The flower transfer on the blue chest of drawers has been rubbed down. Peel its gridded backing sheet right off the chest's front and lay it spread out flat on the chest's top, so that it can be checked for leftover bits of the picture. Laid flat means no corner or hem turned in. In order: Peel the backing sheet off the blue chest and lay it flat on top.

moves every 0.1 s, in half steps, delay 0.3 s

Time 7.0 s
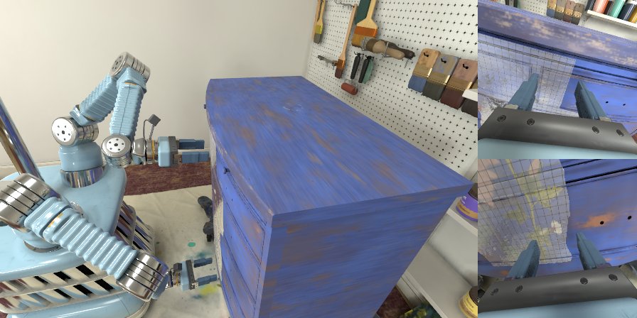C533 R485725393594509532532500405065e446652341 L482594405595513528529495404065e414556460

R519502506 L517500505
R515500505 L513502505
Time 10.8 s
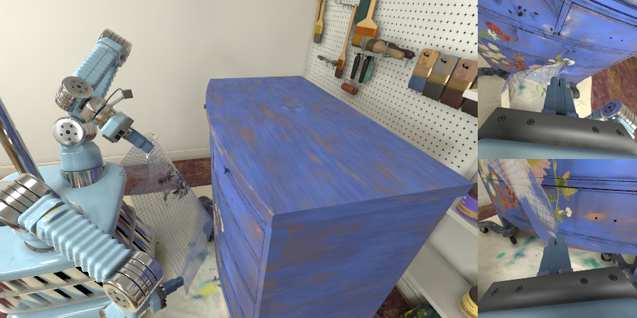C533 R459716375574524563567477430002e450630329 L440596412571570502523479405002e388541491

R533414468463490491500 L507498597475470501500e453532580
R529408467463490493500 L506500593477470502500e468544577
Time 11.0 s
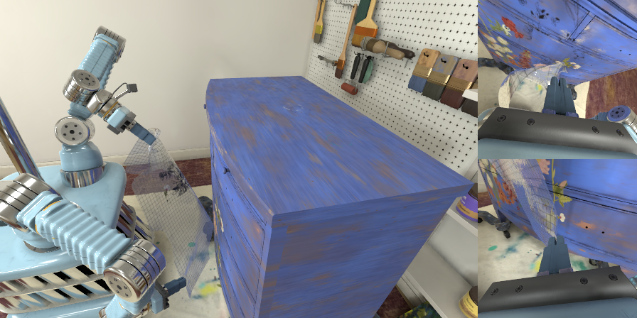C533 R463710371572528563569465436002e452619330 L439595423570571503533471410002e379542500

R525402466464490495500 L505498587477472502500
R521400467466490495500 L505498576477474502500
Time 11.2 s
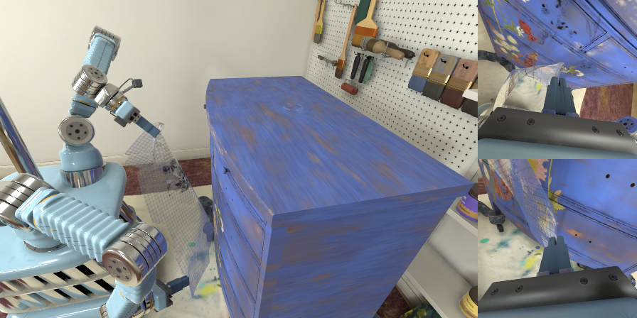C533 R467701368571534562570455444002e453605333 L440595433569572503542463417001e374545509

R518396469468490496500 L507496569480474500500
R516396473470490496500 L506494560482474500500
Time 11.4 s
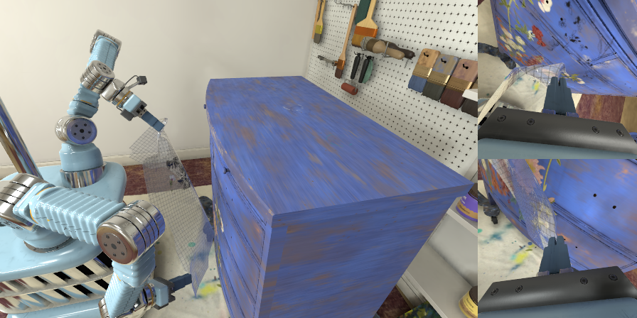C533 R469691364570540559570447453002e451589335 L441594442569573504551457425001e372550516

R513396476470490496500 L506490554482476500500
R510396480472492498500e376358518 L502490549482478498500
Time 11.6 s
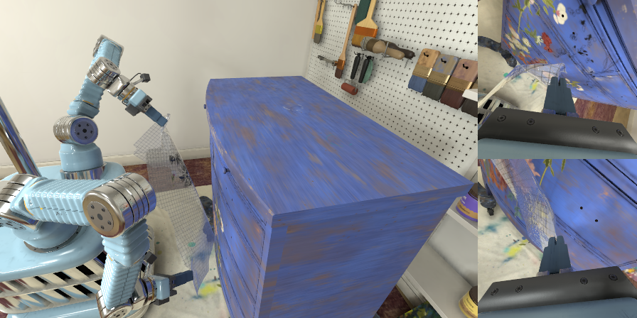C533 R472680361568547556571440463002e445573338 L441594450568574504557451434001e370555522

R510392482474494499500 L501488547484478499500
R507392483476494499500 L500486541484478499500
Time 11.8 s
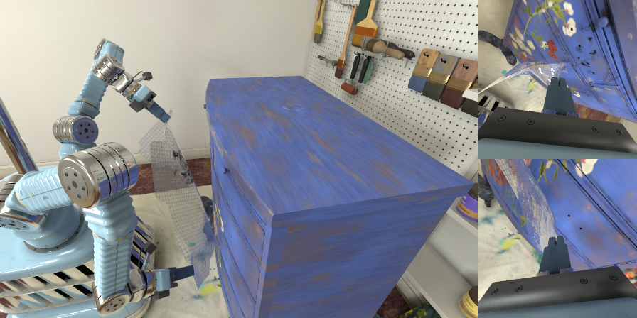C533 R473669358567552553572436472002e435559340 L442593456567574506563447443002e368558526

R505392487480496500500 L499482535484480499500
R502394490480498500500 L496480532486480497500
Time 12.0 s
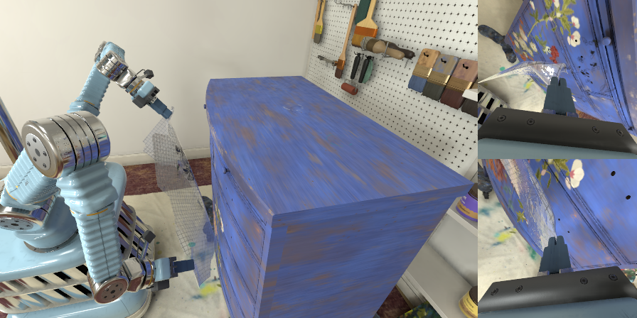C533 R474658356566557550572433481002e422546342 L442592462567574506567444452002e365560528

R500402492482500498500 L497480528488482498500
R500412492484500499500 L498480522490484498500
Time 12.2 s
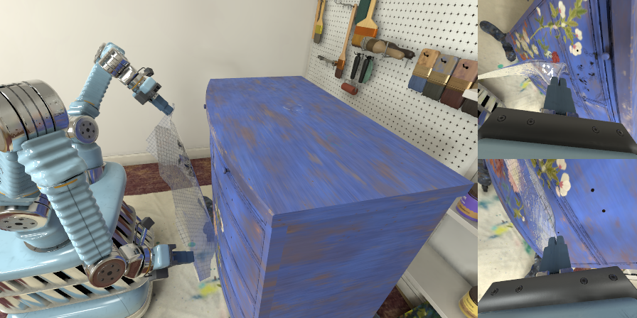C533 R475646355565561546572432488002e405537338 L443590466566574507570441460001e364562530

R502414492486500497500e388502470 L498480520490486498500
R504410493486500497500 L498476520491486496500
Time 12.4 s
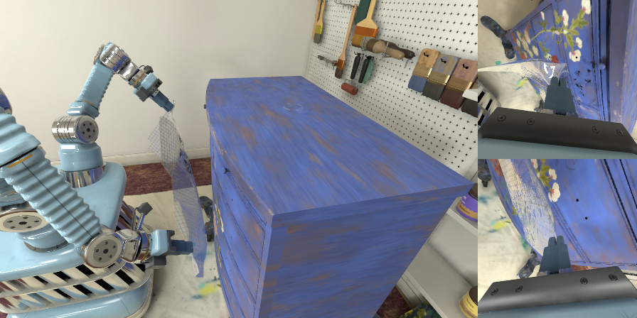C533 R475635354564564542573432493002e388534332 L442588469567574508572439468001e362563531

R501408494486500499500 L498472518489486496500
R497404495485502501500 L501470516489486496500
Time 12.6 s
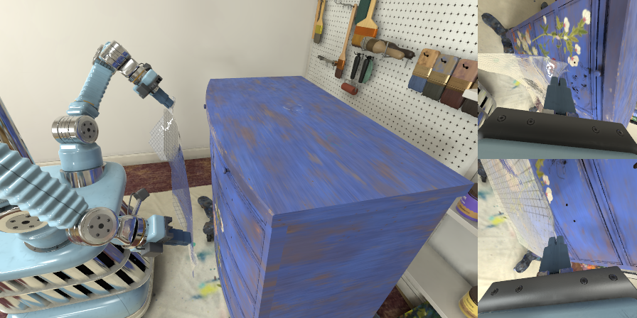C533 R475626353564566539572431497002e376535327 L442585471566574508573437474001e361563531

R496398497485502501500 L501466516489486496500
R498392498488502500500 L503458515491486496500
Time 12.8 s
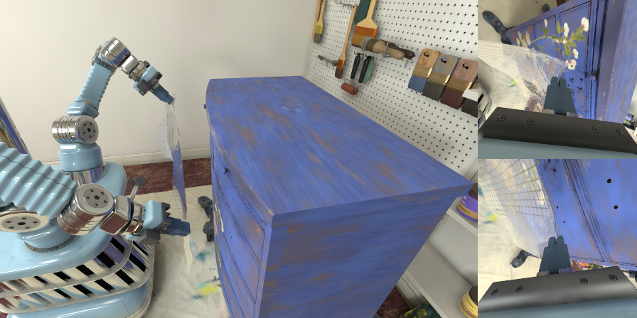C533 R475615353565567536571430500002e369534330 L442582473567574509574435481001e360563532

R502402500490502498500 L506456511493486495500
R502438500 L505472507
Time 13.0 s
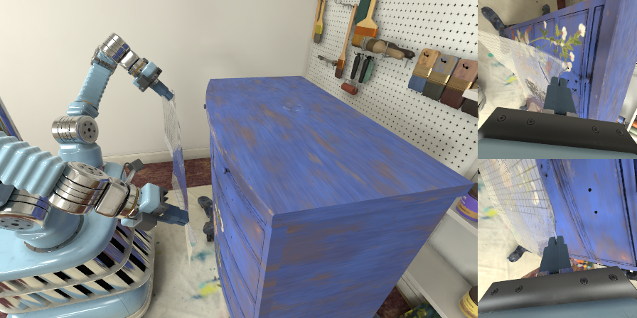C533 R475605352566569531572430503002e363532335 L442579475567573509574434487001e359563532

L501492504498496498500
L500502500
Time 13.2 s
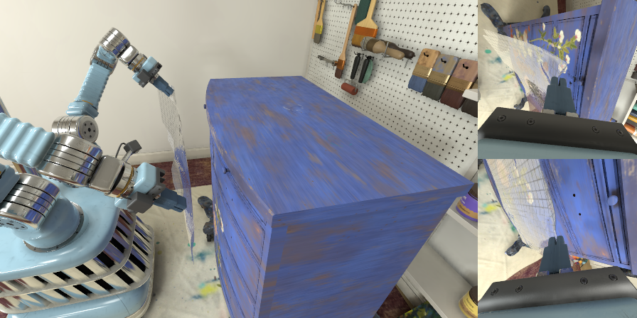C533 R475593352566570528571430506002e359531338 L443574476568573510573432493001e358561530

hold
hold
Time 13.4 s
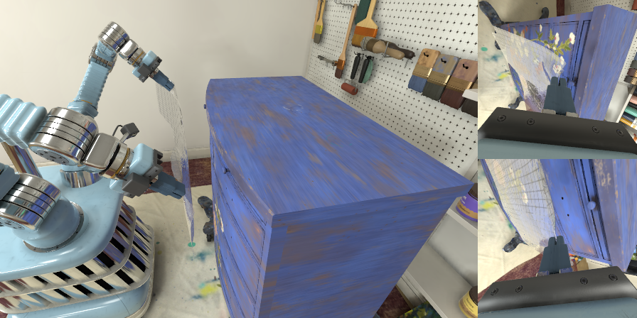C533 R475588352566570526571430507002e358531339 L443572477569572511573431496001e358561530

hold
hold
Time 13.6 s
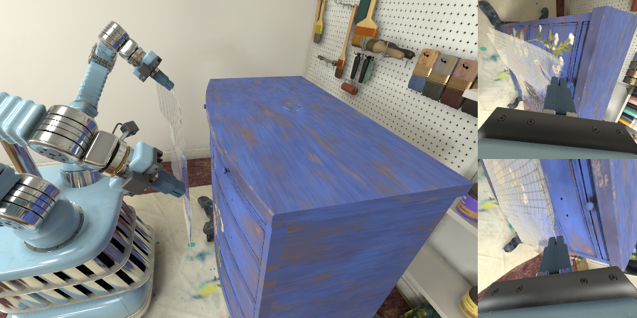C533 R475588352566570526571430507002e358531339 L443572477569572511572431496001e358561530

R498504500
hold
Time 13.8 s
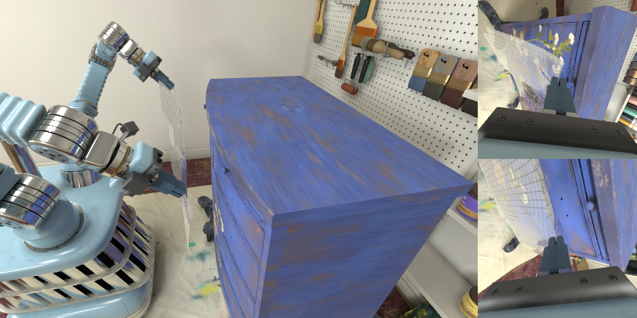C533 R475588352566570527571430507002e358531339 L443572477569572511572431496001e358561530

hold
hold
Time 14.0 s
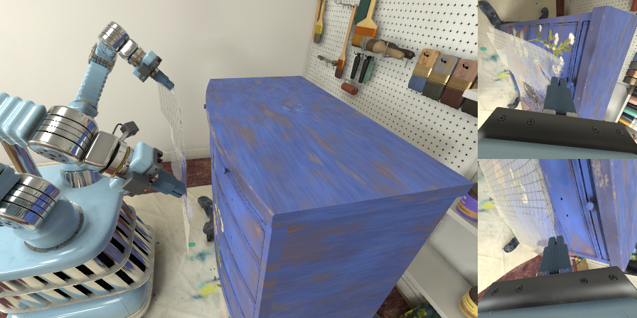C533 R475588352566570527571430507002e358531339 L443572477569572511572431496001e358561530

hold
hold
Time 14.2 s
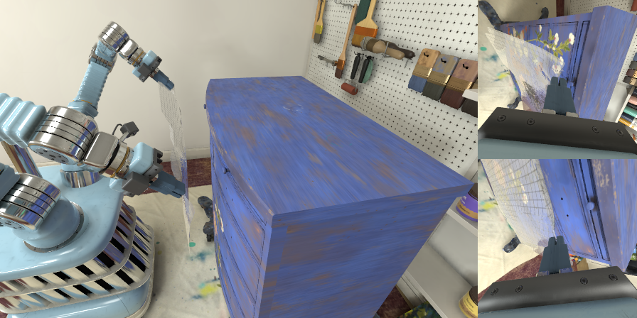C533 R475588352566570527571430507002e358531339 L443572477569572511572431496001e358561530

hold
hold
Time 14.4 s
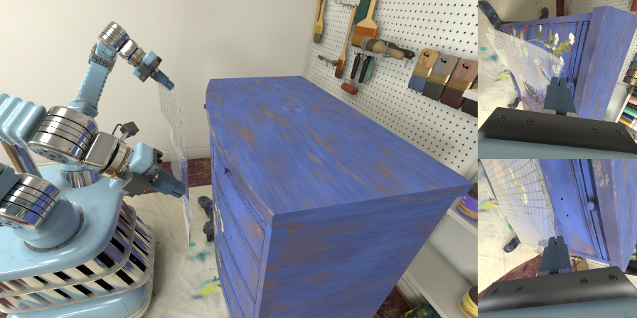C533 R475588352566570527571430507002e358531339 L443572477569572511572431496001e358561530

hold
R500502498
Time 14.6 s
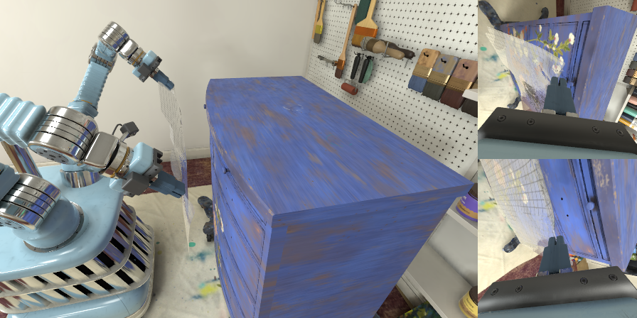C533 R475588352566570527571430507002e358531339 L443572477569572511572431496001e358561530

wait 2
L500504500
hold
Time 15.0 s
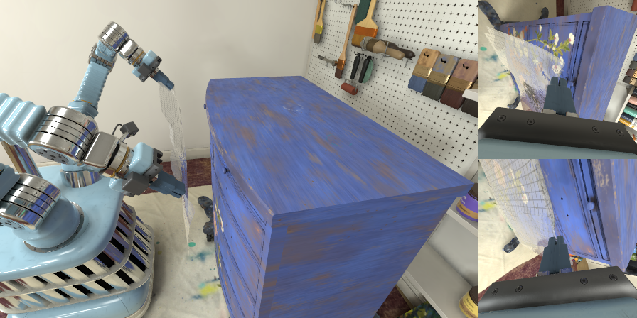C533 R475588352566570527571430507002e358531339 L443572477569572511572431496001e358561530

hold
hold
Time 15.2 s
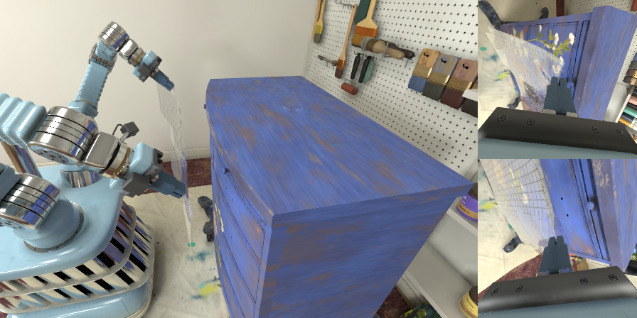C533 R475588352566570527571430507002e358531339 L443572477569572511572431496001e358561530

R504456501496502497500 L505474503496494497500
R508410500495504495500 L511448506495490495500
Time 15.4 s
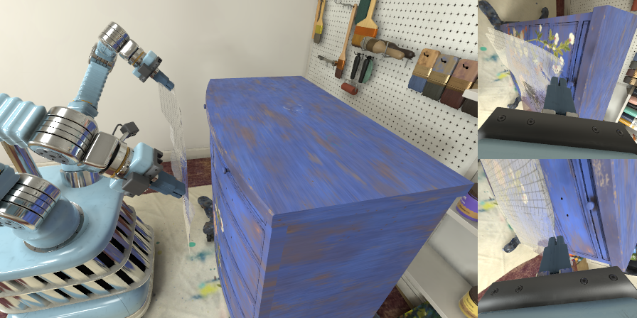C533 R475588352566570527571430507002e358531339 L443572477569572511572431496001e358561530

R508388500495506493500 L515434507494486491500
R512388500495506493500 L517434507494486489500
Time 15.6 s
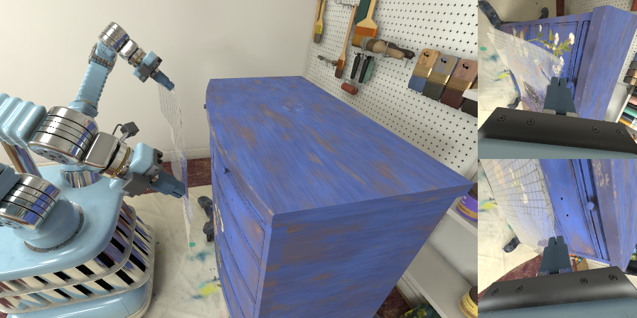C533 R475588352566570527571430507002e358531339 L443572477569572511572431496001e358560529

R518388502495504493500 L521432508496488489500
R526392503496504491500 L531432510496488489500
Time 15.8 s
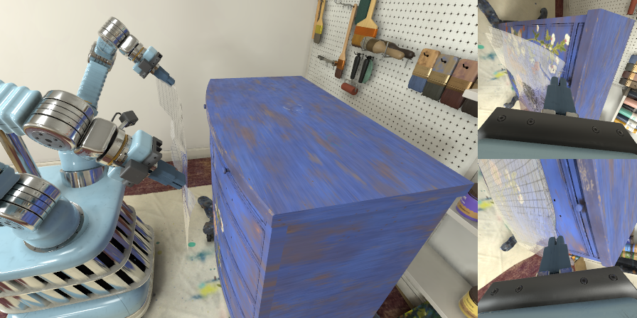C533 R476576352568569524570429507002e356531342 L445565478570571512571430501001e358557527

R545402509496504487500 L548432514498490487500
R565412513499504484500 L566434517501492484500
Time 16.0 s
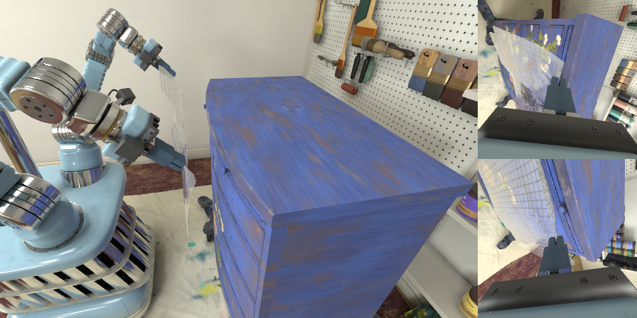C533 R478564352571568521568427507002e357530343 L447558478572568514568427506001e358554524

R584426517502502482500 L585438523504496480500
R596440519504502480500 L595444525504498478500
